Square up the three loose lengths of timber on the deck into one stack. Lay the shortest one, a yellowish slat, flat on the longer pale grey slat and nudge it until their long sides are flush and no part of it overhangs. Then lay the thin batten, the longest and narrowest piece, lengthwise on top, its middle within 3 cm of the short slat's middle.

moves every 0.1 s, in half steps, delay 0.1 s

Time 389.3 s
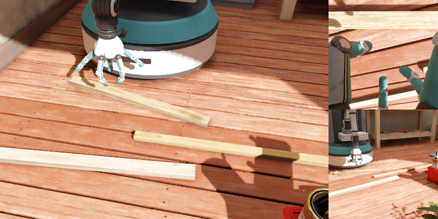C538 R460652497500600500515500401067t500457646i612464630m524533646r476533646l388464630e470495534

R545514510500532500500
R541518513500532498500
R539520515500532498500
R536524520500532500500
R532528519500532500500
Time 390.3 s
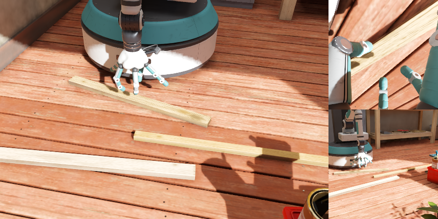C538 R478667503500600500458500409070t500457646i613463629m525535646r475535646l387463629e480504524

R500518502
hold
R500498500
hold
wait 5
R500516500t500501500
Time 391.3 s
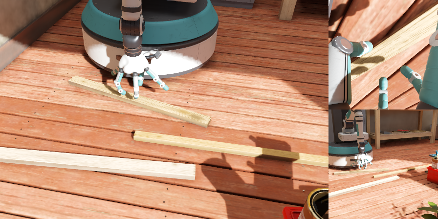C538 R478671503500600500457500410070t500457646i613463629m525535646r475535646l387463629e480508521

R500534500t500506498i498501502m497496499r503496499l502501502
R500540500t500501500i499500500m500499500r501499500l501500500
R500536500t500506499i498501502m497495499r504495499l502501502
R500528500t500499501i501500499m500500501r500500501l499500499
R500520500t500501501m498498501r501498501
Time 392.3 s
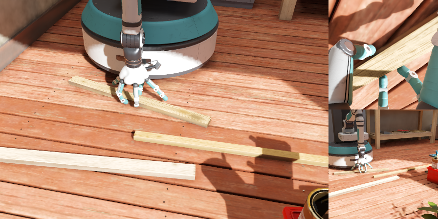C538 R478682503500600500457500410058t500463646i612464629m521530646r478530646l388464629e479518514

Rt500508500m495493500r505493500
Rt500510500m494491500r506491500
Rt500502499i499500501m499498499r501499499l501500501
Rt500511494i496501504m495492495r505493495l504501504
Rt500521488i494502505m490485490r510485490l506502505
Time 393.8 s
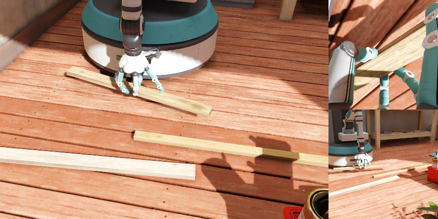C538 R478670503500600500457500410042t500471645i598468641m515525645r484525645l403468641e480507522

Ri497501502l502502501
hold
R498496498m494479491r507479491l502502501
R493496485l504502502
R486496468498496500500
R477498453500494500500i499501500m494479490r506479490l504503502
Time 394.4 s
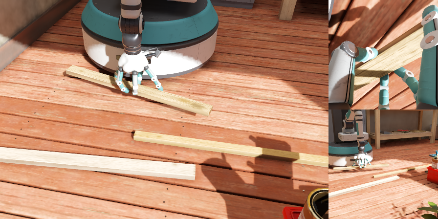C538 R478669502500600500457500410042t500471645i595468643m515525645r484525645l406468642e480506522

R471498442500492500500
R467496429500492500500i499502501r505478490l504503502
R462496417500490500500i496503502
R457496412498490500500
R455496409498488500500
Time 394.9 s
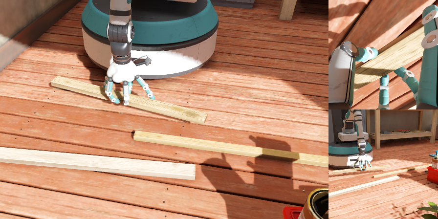C538 R469669484500600501464501407042t500471645i594468643m516524645r484525646l409469644e475511519

R454496407500488500500i496503502m495479490r504478490
R457496408500488500500
R457494408498488500500
R456494406498490502500
R456496406498490502500
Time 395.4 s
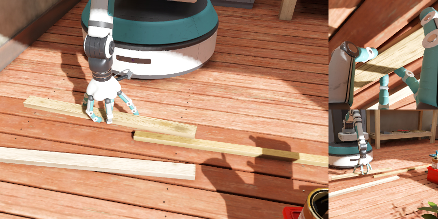C538 R457669459500600501475501403042t500471645i592468644m516524645r484524646l409468644e469521514

R457496408498488500500t500524487m496479490
R457496408498488500500
R457498410498490500500
R463504419498490500500
R469512432498492500500m497478490r503478490
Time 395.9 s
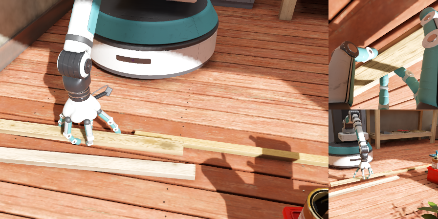C538 R445669434500600501486501401042t500471645i591468644m516524645r484524646l409468644e465540508

R478522455498494500500
R487530476
R496526489
R499518496
R500506498m498478490r502478490
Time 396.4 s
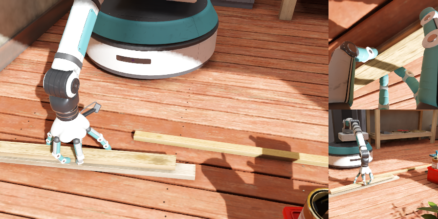C538 R440676423500600501490501400042t500471645i591468644m516524645r484524646l409468644e463559506

hold
hold
hold
R500498500
Rt500523488m499478491r501477490
hold
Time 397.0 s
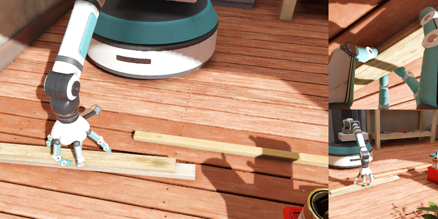C538 R439677423499600500490500400042t500470645i591468644m516524645r484524645l409468644e463560506

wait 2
R500498500t500513494i499502501m497491496r503490496l501502501
Rt500501500i500501500m500499500r501500500l500501500
Rt500499500i500501500m501500500r499500500l500501500
Ri499500500m501500500r499500500l500501500
Rt500499500i500501500m501500500
Rm501500500r498500500
Rt500496500i500501500m503503500r496503500
Rm504503500
Rt500498499r497502499
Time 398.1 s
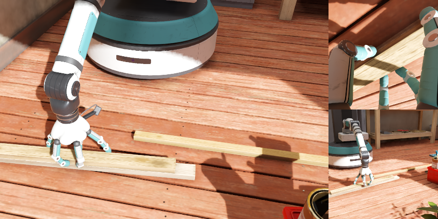C538 R440677423499600500490500400051t500466646i591468643m518528646r481528646l409468643e463560506

Rm501501500r499500500
Rt500501500
Rr501500500
Rm499499500
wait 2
R500498500500502500500
R500498502
Rl500499500
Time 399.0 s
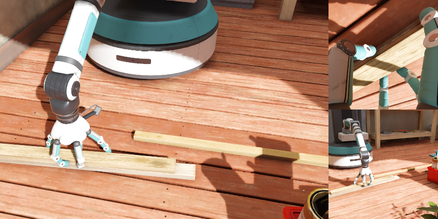C538 R439677422499600500490500401053t500465646i591468643m519529646r481529646l409469643e463560506

hold
hold
R500498502500502500500
hold
hold
Rr500499500
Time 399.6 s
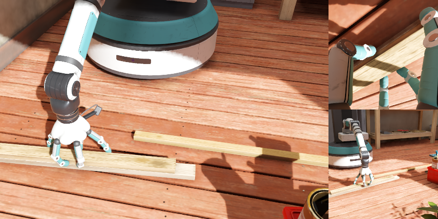C538 R440677423499600500489500401053t500465646i591468643m519529646r481529646l408468643e463560506

hold
Ri500500501
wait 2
R500468500t500498500i507499496m502502500r498502500l493499496
R508438501t500497501i512498493r497502501l488498493
R539432503t500497501i516497489m503502501r497502501l487498492
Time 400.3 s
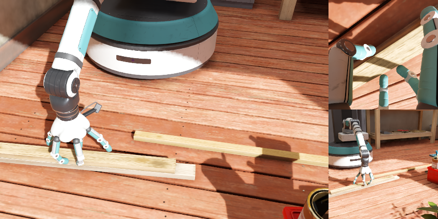C538 R440673423499600500489500401055t500464646i595467642m520529646r480529646l405467642e463558506

R574446507t500500501i515496488m501499501r499500501l484496489
R595462507500500498500t500503500i510498492m499498500r501498500l489497492
R603478508499502496500t500510497i502500499m495493498r505493498l497500498
R605490509499502494500t500502499i502499498m499498499r501499499l498500498
R605494507499502494500t500497501m501501501r499501501
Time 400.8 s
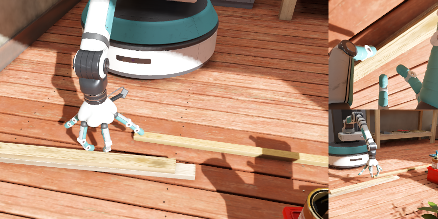C538 R463662424501600499488499401049t500469645i611464631m519527646r480527646l390464632e473540506

R605496507499502494500i502499498m502503501
R607496509499500494500r499501501
R605498509499500494500
R605498507499502494500
R605498507499502494500
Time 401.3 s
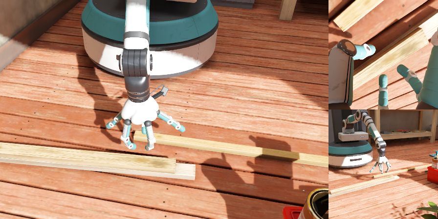C538 R492662426506600498487499401056t500464647i613463629m521529647r479529647l391465633e487535506

R605498509497500494500
R605498509497500494500
R605498509
R607498507499502496500
R607498507499502494500
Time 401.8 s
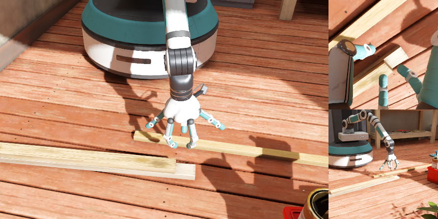C538 R522662428509600497486498401056t500464647i613463629m521529647r479529647l391465633e501534508

R605498509497502494500
R605496509497502494500
R605496507499500494500
R605498507499500494500
R605498509497502494500
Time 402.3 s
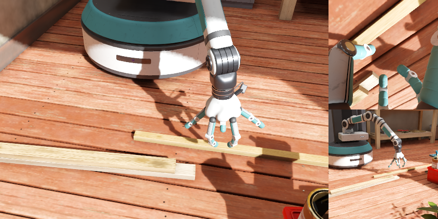C538 R552662430513599495484497401056t500464647i613463629m521529647r479529647l391465633e515538510

R605498509497502494500
R605502507499500494500
R603506508499500494500
R597514509497502496500
R585522507497502496500
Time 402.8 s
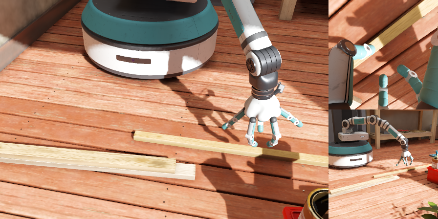C538 R582663432517598494483497402056t500464647i613463629m521529647r479529647l391465633e528548513

R554532504
R523534502
R504520501
R500504500
hold
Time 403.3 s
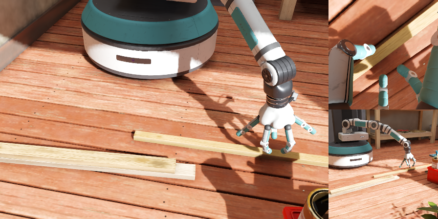C538 R592671433518598493482496402056t500464647i613463629m521529647r479529647l391465633e533562515

hold
R500516500t500501500m500499500r501499500l498499498
R500534500
R498540502
R500534500t500502500m499499500r501498500l496499496
R500528500r501499500
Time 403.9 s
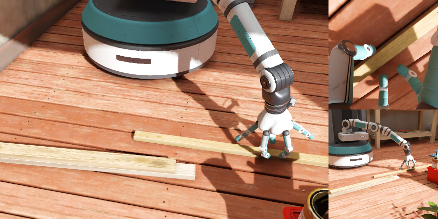C538 R592677433519598493482496402054t500465647i613463629m521528647r480528647l392465633e533569515

R498520502t500507498i498501502m496496498r504495498l497499497
R500508502t500501500i500501500m499499500r501499500l496498496
Rt500501500r501499500
Rt500508497i498501502m496494498r505494498l499499499
Rt500514494i494502505m493490495r507490495l502501502
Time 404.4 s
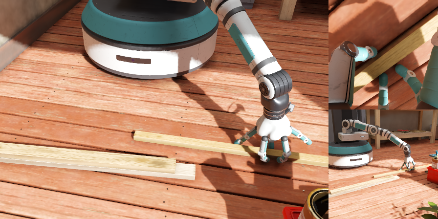C538 R592682433518598493482496402047t500469646i612464630m519526646r482525646l390464632e533576516

R498502500t500518492m490486493r510486493l505502504
Rt500516492i494502505m491487493r509487493l507502506
Rt500515492i494502505m493489495r508487493
R500498500t500516492i494502504
R500484500i494502504l507502506
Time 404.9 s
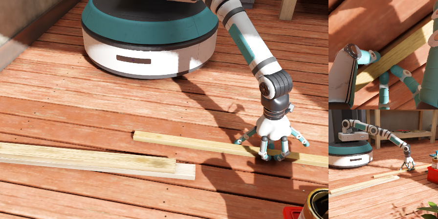C538 R592682433517598493482497402028t500478643i605466636m512519643r488518643l391465633e533577516

R502464500t500517491i493502504m495489495r506487494l508502506
R502440498i493502504m495488494r506486493
R502428498t500517490i493502504
R500434500t500518490i494502503m495487494r506485492
R498450502i494501503
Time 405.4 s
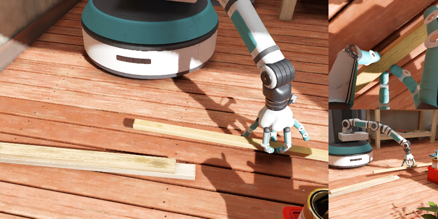C538 R592671433519598493482496402027t500478644i595470642m511518643r489518644l402468641e533562515

R500470500i496501502m497488495r505485492
hold
hold
R482494499500498498500
R461490499r504484492
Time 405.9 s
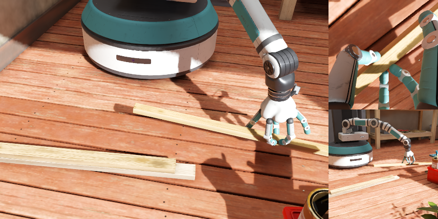C538 R592665433519598493482496402027t500478644i589471645m511517644r489518644l402468641e533556515

R442488496499498496500
R430490497499498496500
R413488494499496494500m499488495r504484492
R403488493499496494500
R395488493499496494500
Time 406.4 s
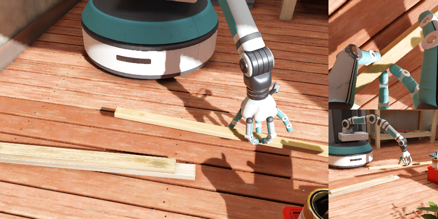C538 R575663432523597492484496401027t500478644i589471645m510517643r488518644l402468641e525544512

R393490495499496494500
R391492494499496494500t500519489m500488495r503483492
R391494494501496494500
R391494494501496496500
R391496494500498498500
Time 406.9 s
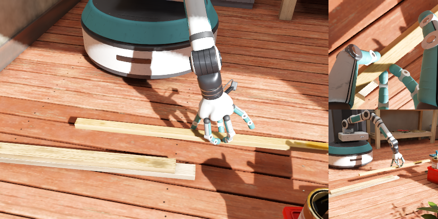C538 R545662430529595493488496401027t500478644i589471645m511517643r488518645l402468641e508534509

R393496493
R393496493m501487495r503482491
R393496493
R393496493
R393496493
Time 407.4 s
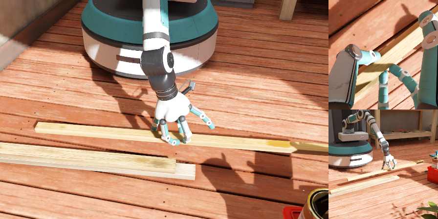C538 R515662429530595493489496401027t500478644i589471645m511517644r487518645l402468641e492532507

R391496494t499520488m502488495
R391496494
R393496491t499520488m503488496r502482491
R393498493
R393500493
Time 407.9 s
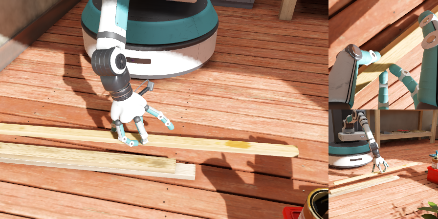C538 R485661427530595493489496401027t500478644i589471645m511517644r487518645l402468641e476534507

R393500493
R395500493
R399500494t499520488m504488496l498500499
R409502494
R424502496
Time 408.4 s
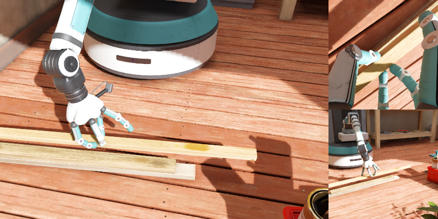C538 R456662425530595493489496401027t500478644i589471645m511517644r487518645l402468641e461543508

R436500497
R453498496
R469498498500500500500t499521487m505488496r501482491
R484498499
hold
